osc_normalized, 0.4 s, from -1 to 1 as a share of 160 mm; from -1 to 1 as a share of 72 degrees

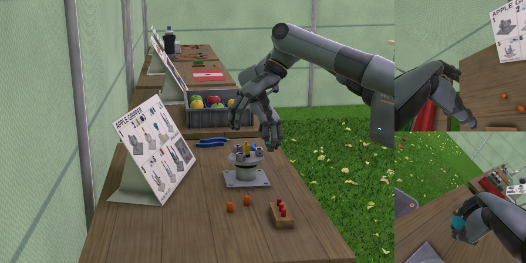R 452 -207 1022, -2 -2 -100, 4 100 -2, 24, tips 17 25 123, 25 67 124, 6 65 124, -14 43 56. L 609 -53 1157, 0 0 -100, -100 0 0, 96, tips 17 13 122, 29 -106 123, 6 -107 125, -18 -107 121. Base. Camera 1218 1041 1510, -36 -88 -29, -92 39 -2

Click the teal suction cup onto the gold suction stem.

[0.088, -0.549, 0.246, -0.009, 0.017, -0.155, 0.81, 0.000, 0.000, 0.000, 0.000, 0.000, 0.000, 0.000, 0.000, 0.000, 0.000, 0.000, 0.000, 0.000, 0.000, 0.000, 0.000, 0.000, 0.000, -1.00, 0.000, 0.000, 0.000, 0.000, 0.000, 0.000, 0.000, 0.000, 0.000, 0.000, 0.000, 0.000, 0.000, 0.000, 0.000]
